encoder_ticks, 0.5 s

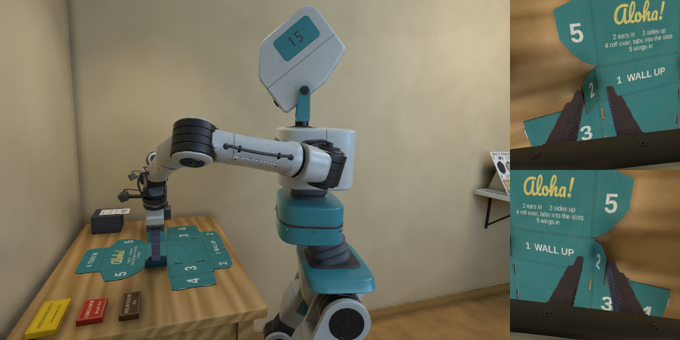R joints 88 24 -98 51 -71 80 -170, 595 -173 62, -8 24 -97, 23 -94 -26, 40. L joints 103 24 -119 89 107 -52 75, 516 63 63, 8 -24 -97, 30 -92 26, 40. Torso joints 347. Base. Camera 211 947 468, 0 -99 -16, -100 -1 2
3045,2322,928,2623,1244,2954,109,40,3221,2325,689,3061,3270,1451,2903,40,347,0,0,2048

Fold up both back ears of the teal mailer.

3045,2310,923,2680,1269,2922,121,40,3192,2257,711,2987,3292,1473,2895,39,347,0,0,2048
